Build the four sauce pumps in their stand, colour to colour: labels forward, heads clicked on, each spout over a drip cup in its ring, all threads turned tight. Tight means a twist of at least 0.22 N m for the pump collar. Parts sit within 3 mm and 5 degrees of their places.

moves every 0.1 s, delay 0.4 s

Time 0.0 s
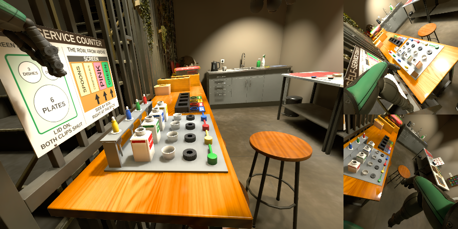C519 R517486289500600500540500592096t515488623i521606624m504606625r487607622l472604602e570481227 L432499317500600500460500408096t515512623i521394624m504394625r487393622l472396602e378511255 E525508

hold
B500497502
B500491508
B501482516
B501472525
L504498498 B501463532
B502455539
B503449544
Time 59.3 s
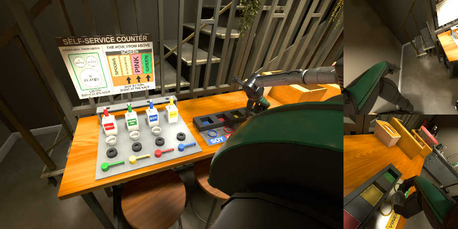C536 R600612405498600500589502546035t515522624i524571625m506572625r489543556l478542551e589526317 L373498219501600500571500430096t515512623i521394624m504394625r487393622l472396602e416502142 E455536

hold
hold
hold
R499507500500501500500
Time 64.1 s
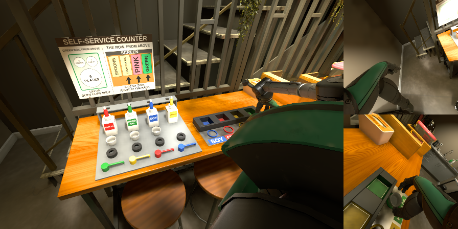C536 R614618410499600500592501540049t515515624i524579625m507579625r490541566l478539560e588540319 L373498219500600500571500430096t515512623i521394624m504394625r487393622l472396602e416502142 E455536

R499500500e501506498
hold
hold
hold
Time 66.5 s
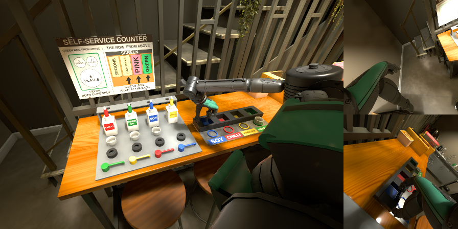C536 R532611396499600500587501549052t515513624i523581625m507580625r490541566l478539560e576539330 L373498219500600500571500430096t515512623i521394624m504394625r487393622l472396602e416502142 E455536

R445500491500498500500e456494515
R445501491500498500500e453494511
R447503491500497501500
R452507492
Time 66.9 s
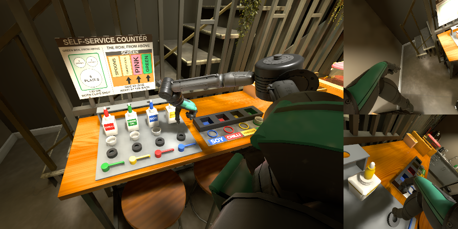C536 R508610391499600501586501552052t515513624i523581625m507580625r490541566l478539560e561536339 L373498219500600500571500430096t515512623i521394624m504394625r487393622l472396602e416502142 E455536

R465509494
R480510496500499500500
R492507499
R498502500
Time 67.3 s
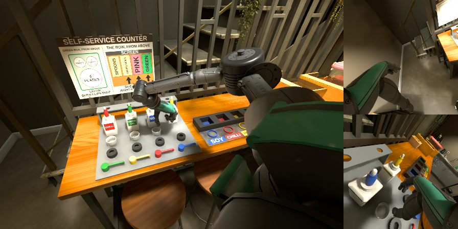C536 R485612387499600500584501554052t515513624i523581625m507580625r490541566l478539560e541535343 L373498219500600500571500430096t515512623i521394624m504394625r487393622l472396602e417502142 E455536

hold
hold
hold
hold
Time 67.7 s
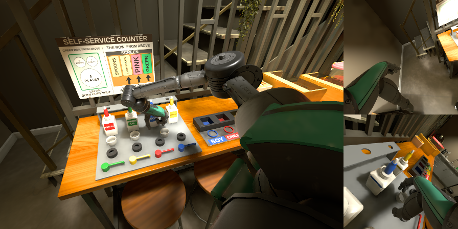C536 R477615386499600500583501555052t515513624i523581625m507580625r490541566l478539560e531537344 L373498219501600500571500430096t515512623i521394624m504394625r487393622l472396602e417502142 E455536

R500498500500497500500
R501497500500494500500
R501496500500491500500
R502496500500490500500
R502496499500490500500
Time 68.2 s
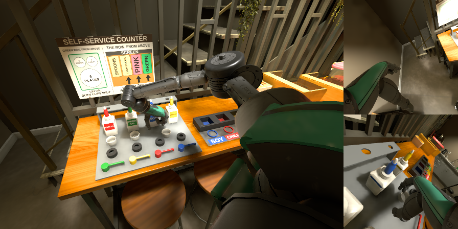C536 R477615386499600500583501555052t515513624i523581625m507580625r490541566l478539560e531537344 L373498219501600500571500430096t515512623i521394624m504394625r487393622l472396602e416502142 E455536

R503496499500490500500
R503497499500490500500e511494500
R503497499500490500500
R504497499500489500500
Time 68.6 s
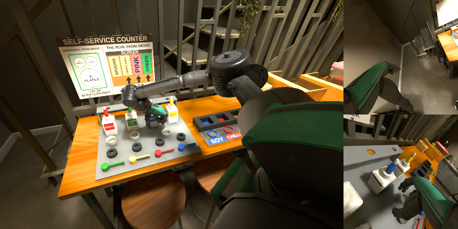C536 R478613386499600500576501565052t515513624i523581625m507580625r490541566l478539560e535536344 L373498219501600500571500430096t515512623i521394624m504394625r487393622l472396602e416502142 E455536

R505498499500488500500
R506499498499486500500
R507499498499485500500
R508499499500483500500
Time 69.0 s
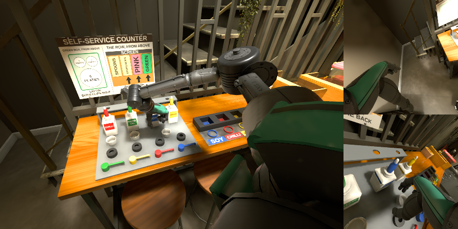C536 R479612385499600500566501575052t515513624i523581625m507580625r490541566l478539560e539534343 L373498219501600500571500430096t515512623i521394624m504394625r487393622l472396602e416502142 E455536

R508499498500482500500
R508500498500481500500
R508500498500481500500
R508501498500482500500
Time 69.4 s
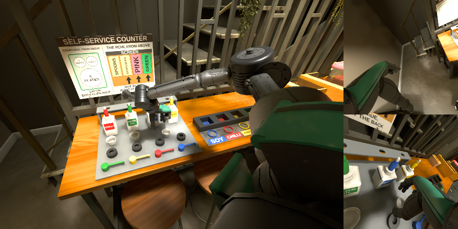C536 R482611385499600499546501589052t515513624i523581625m507580625r490541566l478539560e550534342 L373498219501600500571500430096t515512623i521394624m504394625r487393622l472396602e416502142 E455536

R507501498500482500500
R507501498500483500500
R507501499500485500500
R506502499499487500500
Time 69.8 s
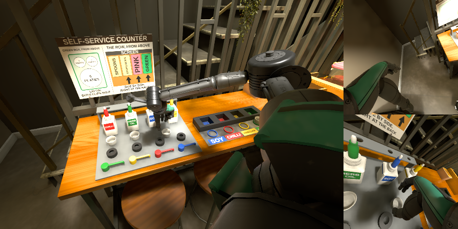C536 R485611384499600499523501597052t515513624i523581625m507580625r490541566l478539560e558535340 L373498219501600500571500430096t515512623i521394624m504394625r487393622l472396602e416502142 E455536

R504503499499489500500
R504505499500492501500
R504507498500495501500
R503505499
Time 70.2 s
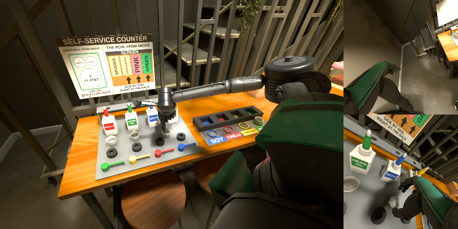C536 R488612383500600500498500600052t515513624i523581625m507580625r490541566l478539560e567537336 L373498219501600500571500430096t515512623i521394624m504394625r487393622l472396602e416502142 E455536

R501502500
hold
hold
R500506500
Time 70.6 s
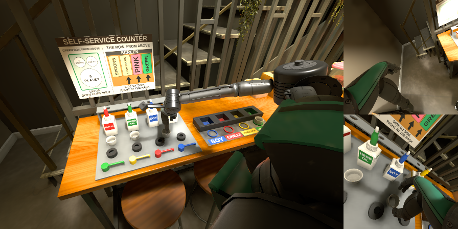C536 R489614383499600499485501599052t515513624i523581625m507580625r490541566l478539560e571538334 L373498219501600500571500430096t515512623i521394624m504394625r487393622l472396602e416502142 E455536

R500512500501500500500
R499515500
R499513500t500503500i500497500m500497500
R500511500t500506500i500495500m500495500
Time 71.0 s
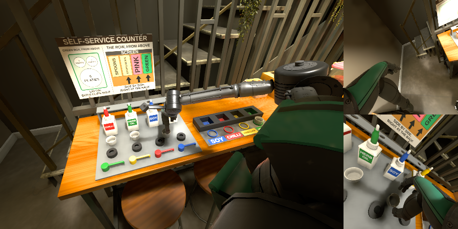C536 R490615383499600499485501599052t515513624i523581625m507580625r490541566l478539560e571538333 L373498219501600500571500430096t515512623i521394624m504394625r487393622l472396602e416502142 E455536

R500509500
R500505500t500505500i500495500m500495500
Rt500504500i500495500m500495500
Rt500504500i500495500m500495500
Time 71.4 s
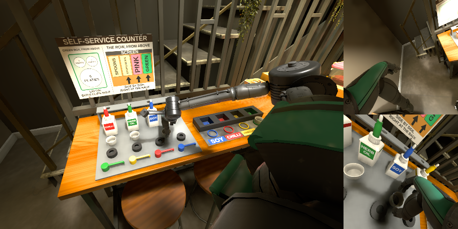C536 R489621383499600500485500599050t515514624i523579625m507579625r490541566l478539560e569539335 L373498219501600500571500430096t515512623i521394624m504394625r487393622l472396602e416502142 E455536

Rt500501500i500495500m500495500
Rt500502500i500499500m500499500
Rt501507498i500498499m500498499r500500498l501500499
Rt501513498i500497499m500497499r500500497l501500497
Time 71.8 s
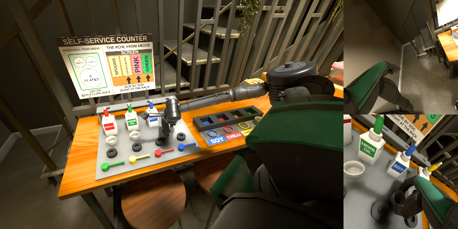C536 R489623383499600500485500599038t515520625i523573625m507572625r490541566l478539560e569539335 L373498219501600500571500430096t515512623i521394624m504394625r487393622l472396602e416502142 E455536

R501496500500501500500t501512498i500495499
R502491500500502500500t501511498i499494499m500494498r500500497l501500497
R509483502500506500500i499493499r500500497
R518478504500510500500l501500498
R532478506500514500500t500511498r500500497l500500498
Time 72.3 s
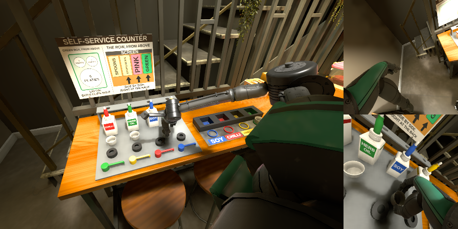C536 R489623383499600500485500599036t515521624i524572625m507572625r490541565l479539558e569539335 L373498219501600500571500430096t515512623i521394624m504394625r487393622l472396602e416502142 E455536

R543481507500516500500
R549486508500518499500r500501497l500500498
R551490509500518499500
R551493510500518500500
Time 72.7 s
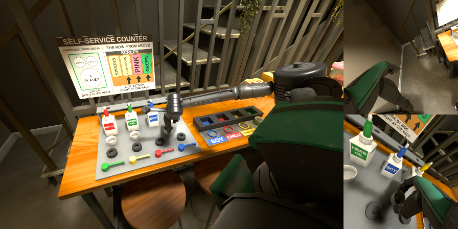C536 R494616384499600500494500600035t515521624i524572625m507571625r490540562l479539555e573539333 L373498219501600500571500430096t515512623i521394624m504394625r487393622l472396602e417502142 E455536

R551494510500518500500r500501498l500501499
R551496509500518499500e516508481
R552497509500518499500
R551498510500518499500t501512498r500501499l500501499
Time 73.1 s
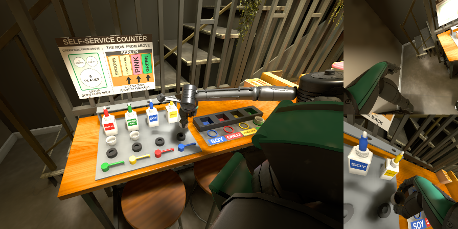C536 R516610388499600500522500597035t515521624i524572625m507571625r490541558l479539553e586542322 L373498219501600500571500430096t515512623i521394624m504394625r487393622l472396602e416502142 E455536

R552498510500518499500
R551499509500518500500
R551500509500518500500e507504489
R551501509500517499500e504505493
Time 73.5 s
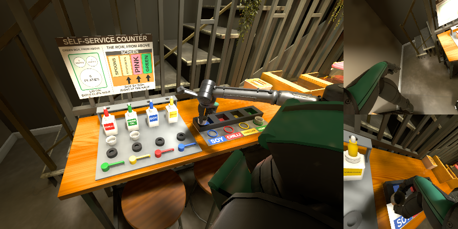C536 R535608392499600500545500590035t515521624i524572625m507571625r490542557l478540552e591544316 L373498219501600500571500430096t515512623i521394624m504394625r487393622l472396602e416502142 E455536

R551502510500517499500e502504496
R552505510500518500500
R550507509501518500500
R546512508501517499500
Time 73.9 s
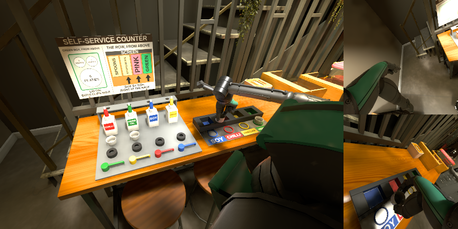C536 R561608396499600500569501572035t515521624i524572625m507571625r490542556l478541551e595546310 L373498219501600500571500430096t515512623i521394624m504394625r487393622l472396602e416502142 E455536

R539516507500515499500
R526517505500510499500
R512515503500505499500
R504509501
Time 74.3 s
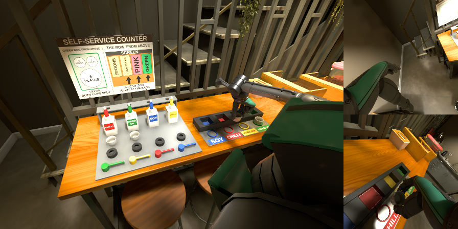C536 R580610400499600500584501554035t515521624i524572625m507571625r490542556l478541551e595547309 L373498219501600500571500430096t515512623i521394624m504394625r487393622l472396602e416502142 E455536

R501502500
R500499499501500500500
hold
Rt502511498r499501499l500501500
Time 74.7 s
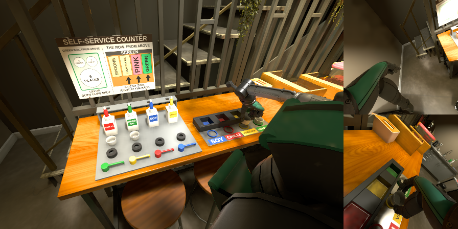C536 R592617402499600500591501540035t515521624i524572625m507571625r490542556l478541551e593546313 L373498219500600500571500430096t515512623i521394624m504394625r487393622l472396602e416502142 E455536

R500501500
R499507500
R499512500499500501500
R499512499
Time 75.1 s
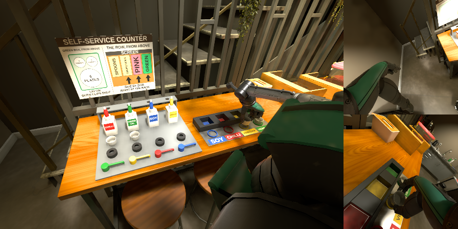C536 R592618402500600501592500540035t515521624i524572625m507571625r490542556l478541551e593546313 L373498219501600500571500430096t515512623i521394624m504394625r487393622l472396602e416502142 E455536

R500510499
R500505500
hold
hold
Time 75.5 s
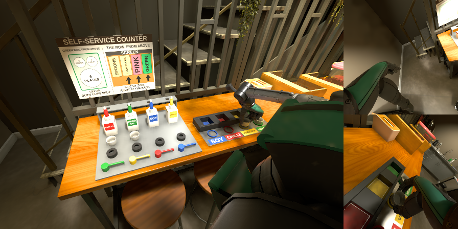C536 R592621402499600500592501540035t516521624i524572625m507571625r489543556l478542551e593546314 L373498219501600500571500430096t515512623i521394624m504394625r487393622l472396602e416502142 E455536

Rt501509498i499495499m500496499
Rt500503500i500498500m500499500
Rt500499500i500501500m500501500
Rt500499500i500501500m500501500
Rt500499500i500502500m500502500
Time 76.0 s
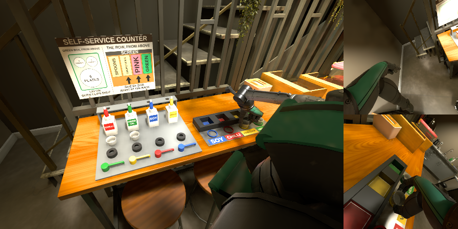C536 R592623402499600500592501540035t516521624i524572625m507571625r489543556l478542551e592545315 L373498219501600500571500430096t515512623i521394624m504394625r487393622l472396602e416502142 E455536

Rt500498500i500503500m500503500
Rt500495500i500505500m500505500r500499501l500499501
Rt500496500r500499502l500500503
Ri500503500m500503500r500498506l500499504
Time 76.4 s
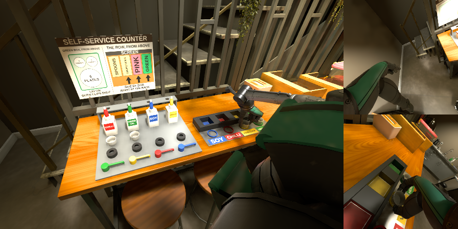C536 R592623402499600500592501540039t515519624i524573626m507573625r489543556l478542551e592545315 L373498219501600500571500430096t515512623i521394624m504394625r487393622l472396602e416502142 E455536

Rr500499504l501498506
R500498500r500499507l501499503
R500491500l501500502e502504497
R497483499t500498500i500502500m500502500r500499503l501500502
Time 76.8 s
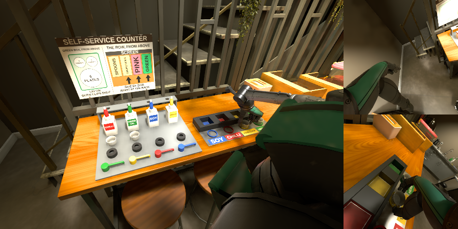C536 R592623402499600500592501540048t515515624i524578626m507578625r490542558l477542554e592545315 L373498219501600500571500430096t515512623i521394624m504394625r487393622l472396602e416502142 E455536

R484479497500499500500r500500502
R470481495500498500500
R457485493500497500500l500499501
R449490492500497500500
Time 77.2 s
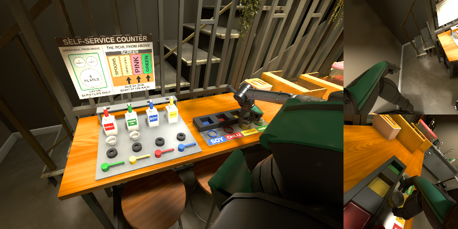C536 R592621402499600500592501540049t515515624i524579626m507579625r490541565l478540557e592546314 L373498219501600500571500430096t515512623i521394624m504394625r487393622l472396602e416502142 E455536

R445494492500497500500
R445497491500497500500
R446498490499497500500
R446498491499497500500
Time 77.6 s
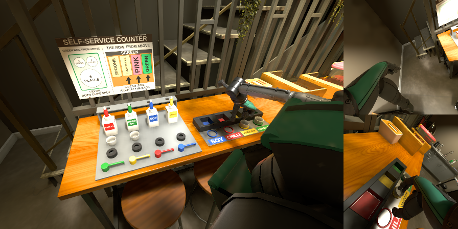C536 R577614400499600500590501543052t515513624i524580626m507580625r490541566l478539559e593546313 L373498219500600500571500430096t515512623i521394624m504394625r487393622l472396602e416502142 E455536

R445499491500497501500
R445500491500497501500
R446500491499497500500
R445499491499497500500
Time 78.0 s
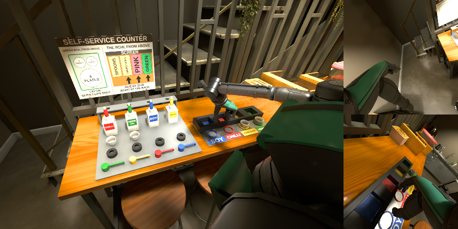C536 R551612395500600500588500547052t515513624i524580626m507580625r490541566l478539559e586542322 L373498219500600500571500430096t515512623i521394624m504394625r487393622l472396602e416502142 E455536

R445499491500497500500e466489523
R445499491500497501500e462489522
R446499491500497501500e461490519
R446501491500497500500e458493516
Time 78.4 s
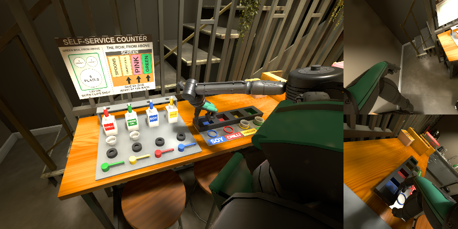C536 R531612391500600500586500551052t515513624i524580626m507580625r490541566l478539559e577540330 L373498219500600500571500430096t515512623i521394624m504394625r487393622l472396602e416502142 E455536

R445499491500497500500e456495514
R446500491500497501500e454497511
R446500491500497501500e455498508
R446500491500497501500e453500503
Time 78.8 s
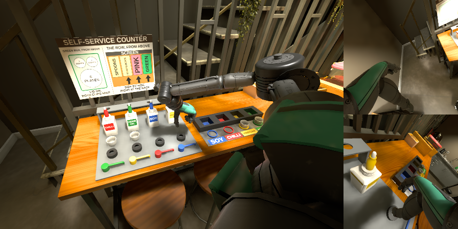C536 R504612387499600500584500555052t515513624i524580626m507580625r490541566l478539559e556535340 L373498219500600500571500430096t515512623i521394624m504394625r487393622l472396602e416503142 E455536

R446501491500497500500e451502501
R446501491500497500500e451505498
R448502491500497501500e453506495
R453504492500497501500e459505492
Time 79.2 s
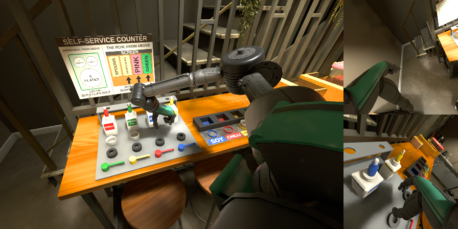C536 R483612383499600500582501558052t515513624i524580626m507580625r490541566l478539559e541534343 L373498219500600500571500430096t515512623i521394624m504394625r487393622l472396602e416502142 E455536

R465505494
R478506496
R490503498
hold
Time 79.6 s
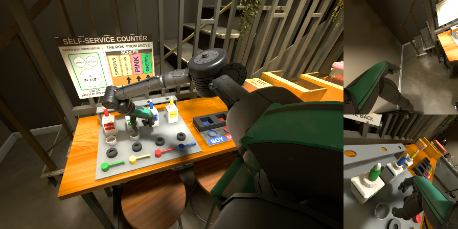C536 R461613379499600500579501561052t515513624i524580626m507580625r490541566l478539559e520536342 L373498219501600500571500430096t515512623i521394624m504394625r487393622l472396602e417502142 E455536

hold
hold
hold
hold
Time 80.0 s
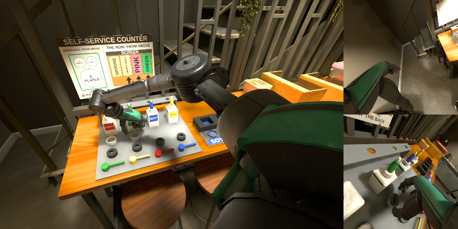C536 R452615377499600500579501562052t515513624i524580626m507580625r490541566l478539559e510538340 L373498219501600500571500430096t515512623i521394624m504394625r487393622l472396602e417502142 E455536

R500506500
R500512500500499500500
R500514500
R500513500t500503500i500497500m499497500
R500511500t500505500i500495500m499495500
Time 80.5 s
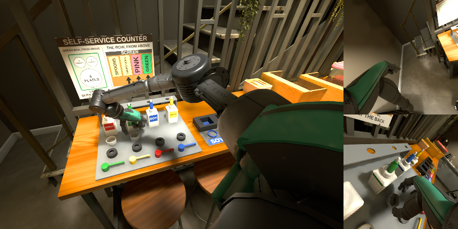C536 R452615378499600500578501562052t515513624i524580626m507580625r490541566l478539559e510538340 L373498219501600500571500430096t515512623i521394624m504394625r487393622l472396602e416502142 E455536

R500509500t500505500i500495500m500495500
Rt500505500i500495500m500495500
Rt500504500i500494500m500495500
Rt500504500i500494500m500495500
